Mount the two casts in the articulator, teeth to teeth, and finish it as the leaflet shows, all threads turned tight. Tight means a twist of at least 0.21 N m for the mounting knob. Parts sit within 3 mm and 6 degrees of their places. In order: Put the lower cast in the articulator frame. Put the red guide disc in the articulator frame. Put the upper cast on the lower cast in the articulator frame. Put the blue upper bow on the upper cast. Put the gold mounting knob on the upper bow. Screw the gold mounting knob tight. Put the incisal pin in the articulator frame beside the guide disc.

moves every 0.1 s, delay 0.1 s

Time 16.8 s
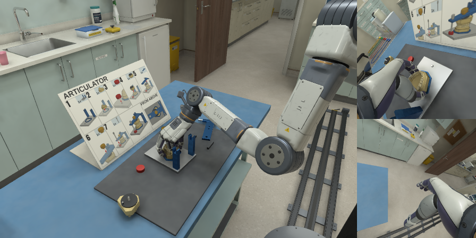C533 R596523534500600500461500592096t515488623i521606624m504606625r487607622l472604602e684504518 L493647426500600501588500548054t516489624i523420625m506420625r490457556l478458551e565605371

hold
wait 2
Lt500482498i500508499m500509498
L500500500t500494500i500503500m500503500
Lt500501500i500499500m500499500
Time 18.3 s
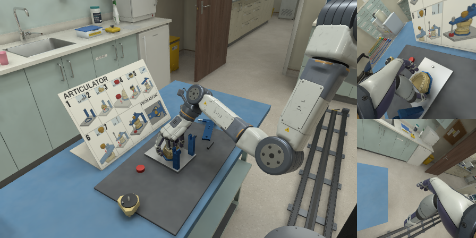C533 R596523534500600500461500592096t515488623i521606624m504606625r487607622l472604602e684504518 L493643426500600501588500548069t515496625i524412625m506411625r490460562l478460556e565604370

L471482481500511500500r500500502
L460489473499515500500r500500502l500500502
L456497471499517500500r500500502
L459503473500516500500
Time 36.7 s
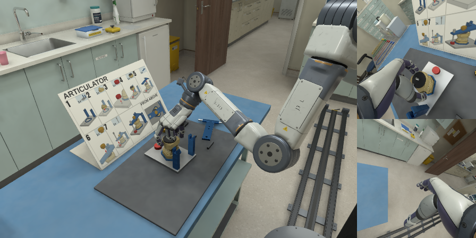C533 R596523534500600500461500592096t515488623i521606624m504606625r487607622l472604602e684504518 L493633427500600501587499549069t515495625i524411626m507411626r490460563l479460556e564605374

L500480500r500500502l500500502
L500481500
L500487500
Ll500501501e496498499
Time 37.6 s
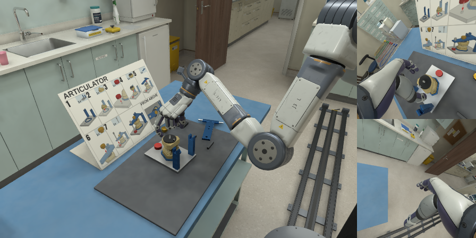C533 R596523534500600500461500592096t515488623i521606624m504606625r487607622l472604602e684504518 L493623427501600501587499548069t515495625i524412626m507411626r490460566l478461560e561604375

Lt500513499i494486499m499537472
Lt500515498i493486498m500537459
Li498491498m498523463
Lt500506499m499510478
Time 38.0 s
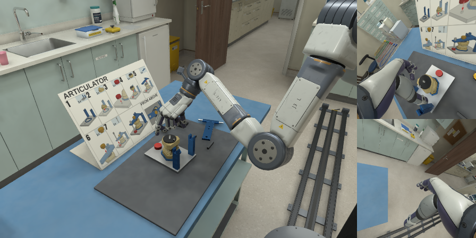C533 R596523534500600500461500592096t515488623i521606624m504606625r487607622l472604602e684504518 L493623427501600501587499549068t515506624i521401626m506446600r490460566l479461560e561604375

Li497498499m501503492
Lm501500494
Li497500500m501500496
L500499500t500495502i499508502
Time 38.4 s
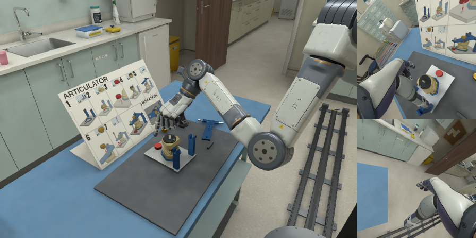C533 R596523534500600500461500592096t515488623i521606624m504606625r487607622l472604602e684504518 L493623427501600501587499549072t515513623i516394624m505457577r490460566l479461560e561604375

L500492500t500488501i500518499
L500484501t500489501i500514501
L505484506500503500500t500488499i500512492
L512489514500506500500t500490494i501513483
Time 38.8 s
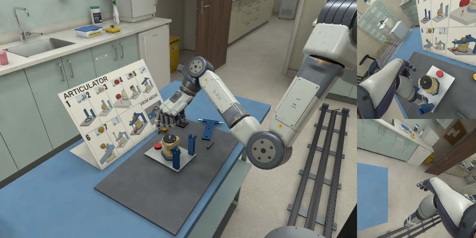C533 R596523534500600500461500592096t515488623i521606624m504606625r487607622l472604602e684504518 L493620427500600501587499549054t515502624i515410624m506456575r490460566l479461560e559603375

L521498524500511500500t500488488
L527507532500515500500t501488484i500503492e505503502
L533515538500518500500t501490488i500500499e507504502
L536520541500519500500t499497499i500504498m500500499l500500499e509505503
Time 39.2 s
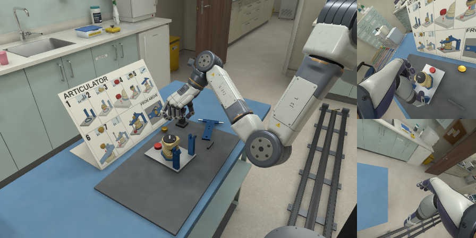C533 R596523534500600500461500592096t515488623i521606624m504606625r487607622l472604602e684504518 L501619436500600501594499535034t516488614i516422608m506456575r490460566l479461560e560604377

L537524542500520500500t499501501i500503499l500499500
L536527542500520500500t500499500l500499500
L535529541500519500500t501492495i501504499m500500498r500500498l500500498
L534529539501518500500t500499498i500500499m500500501r499500500l500501500
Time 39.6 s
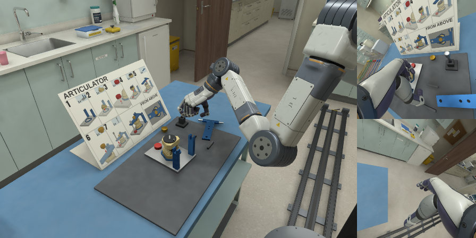C533 R596523534500600500461500592096t515488623i521606624m504606625r487607622l472604602e684504518 L516628453500600500600500508029t516485610i516424608m506456574r490460566l479460559e564606379

L530528534501516500500t500498500i501504499m500500499r500500499l500500499
L524525527501513500500t500502499i500497501m500500501r500500501l500500501e504502505
L518522520500510500500r500500501l500500501
L512518514500507500500t500501498m500500501
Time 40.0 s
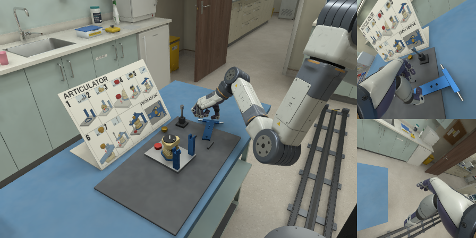C533 R596523534500600500461500592096t515488623i521606624m504606625r487607622l472604602e684504518 L529640468500600500599500484024t516481608i517427607m506456573r490460565l479461558e567608383

L507515509501505500500i499499500
L505512505
L502508502500501500500
L501504501
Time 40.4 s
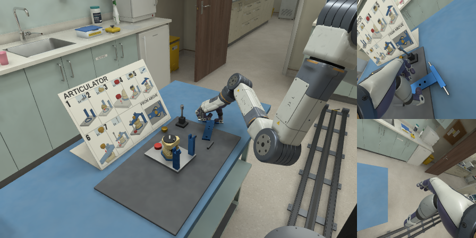C533 R596523534500600500461500592096t515488623i521606624m504606625r487607622l472604602e684504518 L533647472500600500597501477027t516482606i516424608m506456574r490460566l478461560e569609384

hold
L500501500
hold
hold
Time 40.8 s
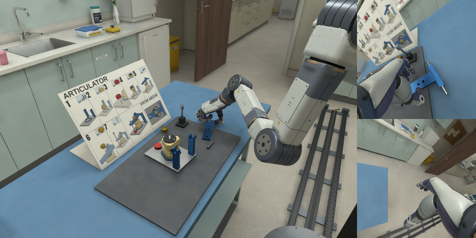C533 R596523534500600500461500592096t515488623i521606624m504606625r487607622l472604602e684504518 L533648472500600500597500476027t516482606i516424608m506456574r490460566l478461560e569609384

hold
L500505500
L500510500
L501513500500500499500
L501513500
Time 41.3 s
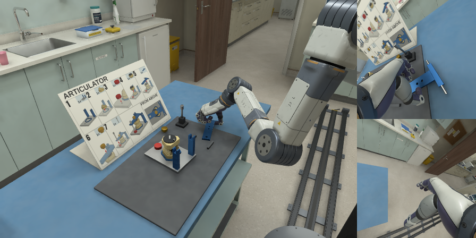C533 R596523534500600500461500592096t515488623i521606624m504606625r487607622l472604602e684504518 L533651472500600500597500476027t516482606i516424608m506456574r490460566l478461560e569609384

L500512500
L500510500
L500508500
L500506500
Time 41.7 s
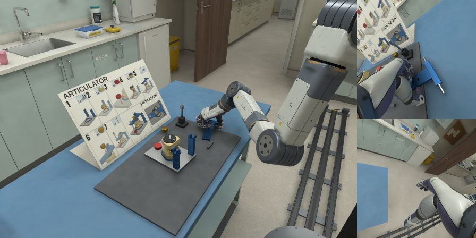C533 R596523534500600500461500592096t515488623i521606624m504606625r487607622l472604602e684504518 L533655472500600500597500476027t516482606i516424608m506456574r490460566l478461560e570609384

L500503500
hold
hold
Lt501490500i501510500
Lt500497500i500504500l500500499
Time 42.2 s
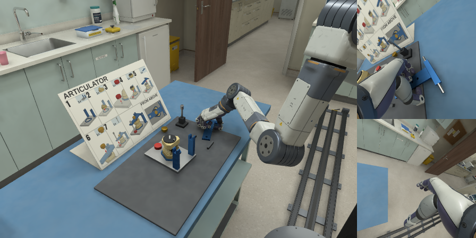C533 R596523534500600500461500592096t515488623i521606624m504606625r487607622l472604602e684504518 L533656472500600500597500476027t516482606i516424607m506456574r490460566l478461560e571609383

Lt501492498i501508497m500500497r500500497l501500498
L500501500t501489496i502511495l501500497
Lt501487496i502512495m500500497r500500497
Lt501487496i502512496m500500497r500500497l501500497
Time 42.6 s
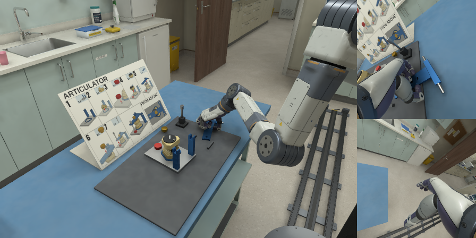C533 R596523534500600500461500592096t515488623i521606624m504606625r487607622l472604602e684504518 L533657472500600500597500476017t517475605i517430606m506456571r490460563l479461557e571609383

Li502513496m500500497r500500497
Lt501487495i502514495m500500497l501499498
Lm500500497r500500497l500500498
L499496500m500500497l500500498
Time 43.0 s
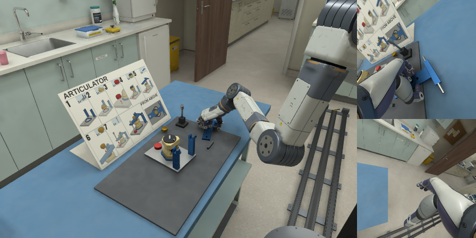C533 R596523534500600500461500592096t515488623i521606624m504606625r487607622l472604602e684504518 L533656472500600500597500476017t517475606i517430607m506456568r490460561l479460555e571609383

L499487500500501500500
L497477497500504500500t501486495m500500497r500499498l500499498
L494472493500509500500e482492486
L489471486500516500500e473485474
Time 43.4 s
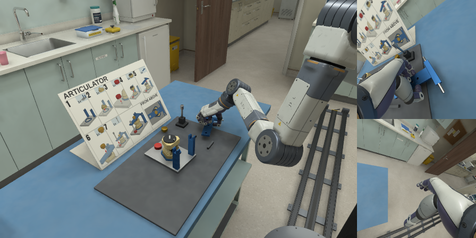C533 R596523534500600500461500592096t515488623i521606624m504606625r487607622l472604602e684504518 L532650471500600500596500472017t517475606i517431607m506456565r490460558l479460552e569609382

L483471479500523500500m500499498r499499499l500499499e465476461
L479473475500529500500e459465452
L477475472500533500500e454452447
L476479470500535500500r500498499l500499500
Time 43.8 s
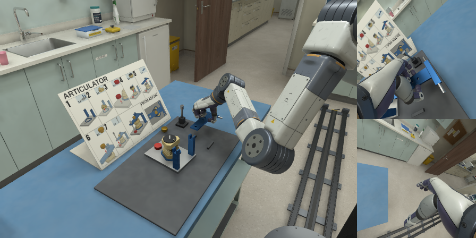C533 R596523534500600500461500592096t515488623i521606624m504606625r487607622l472604602e684504518 L525639463500600500580500441017t517475607i517431607m506455562r490459557l478459551e555599368

L476481470500536499500
L477484471500535499500
L477486472501533499500
L478489475501531499500
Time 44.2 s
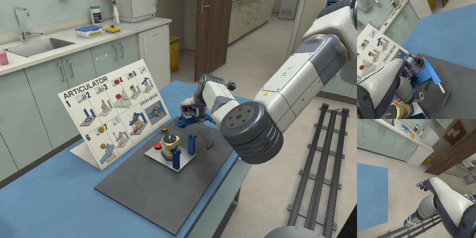C533 R596523534500600500461500592096t515488623i521606624m504606625r487607622l472604602e684504518 L516632450500600499541499409017t517475607i517431607m506455562r490457556l478458551e536571349

L480491479501527500500
L482493481500524500500e491470498
L482494480500523500500e506501492
L481494478500526500500e512520493
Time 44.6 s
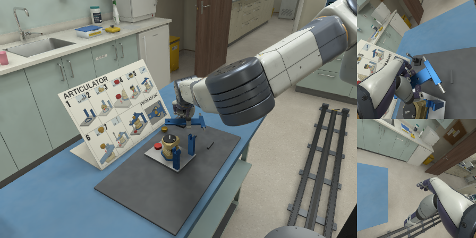C533 R596523534500600500461500592096t515488623i521606624m504606625r487607622l472604602e684504518 L507628441500600499504499400017t517475607i517431607m506455562r490457556l478458551e527547346

L480495476500529500500e508521499
L481497476500530500500e500512506
L482499477500528500500e493502510
L485501482500524500500e491499512
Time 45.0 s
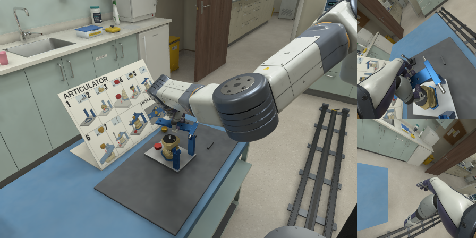C533 R596522534500600500461500592096t515488623i521606624m504606625r487607622l472604602e684504518 L499626431500600500464500407017t517475607i517431607m506455562r490457556l478458551e530554345

L488502486500518500500
L492505490499512500500
L495507493499508500500
L497506496499505500500
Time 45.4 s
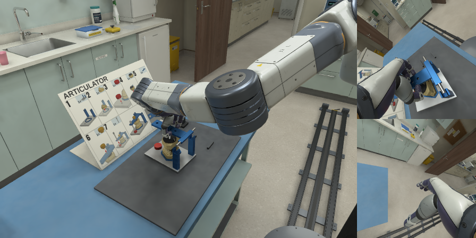C533 R596523534500600500461500592096t515488623i521606624m504606625r487607622l472604602e684504518 L495628426500600500443500418017t517475607i517431607m506455562r490457556l478458551e527554349

L498504498
L499501499500501500500
L500500499
hold
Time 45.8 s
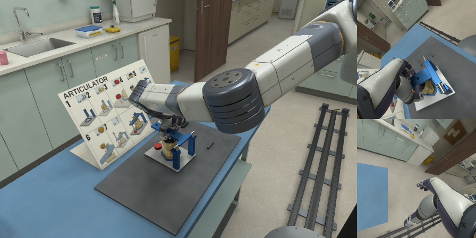C533 R596523534500600500461500592096t515488623i521606624m504606625r487607622l472604602e684504518 L494629425500600500440500420017t517475607i517431607m506455562r490457556l478458551e526554351

hold
hold
hold
L500502501499500499500
L500504501497500498500
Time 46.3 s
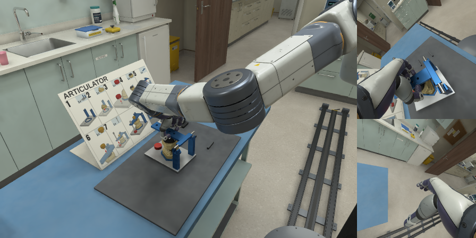C533 R596523534500600500461500592096t515488623i521606624m504606625r487607622l472604602e684504518 L494629425500600500440500420017t517475607i517431607m506455562r490457556l478458551e526554350

L499504500497500498500
L499504500
L500504500
L501504500
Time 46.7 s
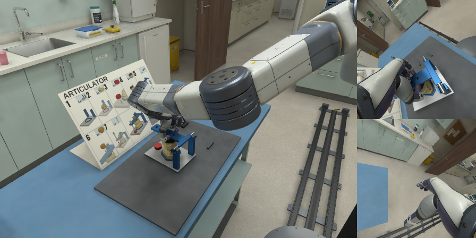C533 R596523534500600500461500592096t515488623i521606624m504606625r487607622l472604602e684504518 L494631425502600497440499420017t517475607i517431607m506455562r490457556l478458551e525554353

L500505500
L500505500
L500505500
L500504500
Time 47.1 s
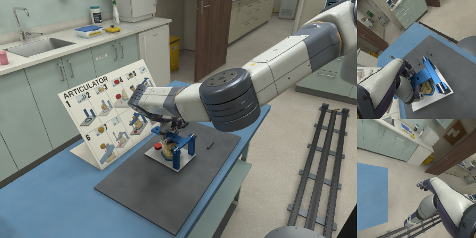C533 R596523534500600500461500592096t515488623i521606624m504606625r487607622l472604602e684504518 L494633425502600497440499420017t517475607i517431607m506455562r490457556l478458551e525555353

L500504500e497499503
L500504500
hold
hold
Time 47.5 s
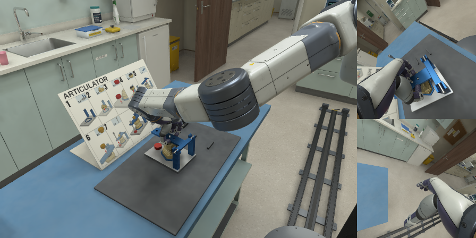C533 R596523534500600500461500592096t515488623i521606624m504606625r487607622l472604602e684504518 L494635425502600497440499420017t517475607i517431607m506455562r490457556l478458551e524555354

hold
Lt500488495i502511495
Lt500495498i501505498
Lt500501500i500499500
Lt500503500i500497500
L500500500t499505501i499495500
Lt499507500i499494500m500501504r500500503l501502502
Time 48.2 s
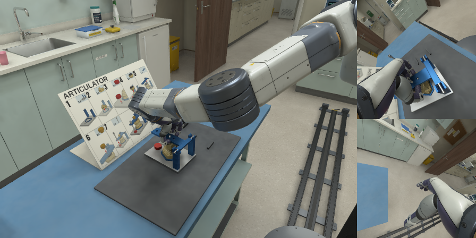C533 R596523534500600500461500592096t515488623i521606624m504606625r487607622l472604602e684504518 L494635425502600497440499420020t517477606i517429607m506455562r490457556l478458551e525555354

Lt499505500m500502507r500501504l500501502
L500499500t500504500m500502508r500503505l501502506
L500491500t500501500i500500501m500501507r500502505l500500504
L500483501m500499505r500500504l500501503
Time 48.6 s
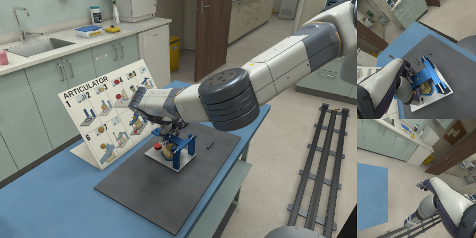C533 R596523534500600500461500592096t515488623i521606624m504606625r487607622l472604602e684504518 L494635425502600497440499420028t516483607i516424607m506457570r490459561l478460555e525555354

L498480507500496499500t500499500r500499503l500500502
L496481516500490500500m500499502r500500502
L493487527500482500500r500500502l500500502
L491494536501476501500e493493508
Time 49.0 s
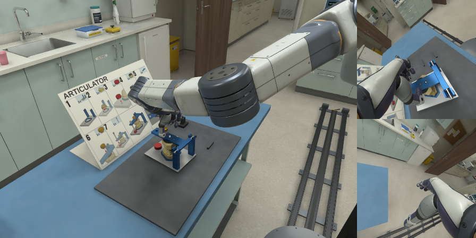C533 R596523534500600500461500592096t515488623i521606624m504606625r487607622l472604602e684504518 L493627429503600497448499415027t516482607i516424608m506456574r490459564l478460558e524552353

L488501544501471501500r500501501l501500501
L487507548501468502500r500501501
L487514548501468502500l501501501e494514522
L488519547501469502500e499529524
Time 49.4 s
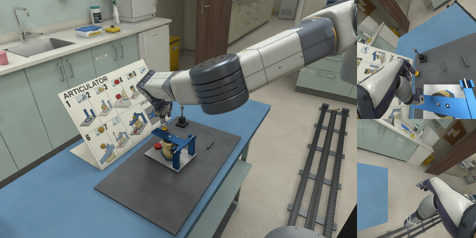C533 R596523534500600500461500592096t515488623i521606624m504606625r487607622l472604602e684504518 L488628448502600498488498401027t516482607i516424608m506456574r490460566l479460559e520549359

L491525542501473501500
L492527535501478502500
L495527525501485502500
L497524515501491502500
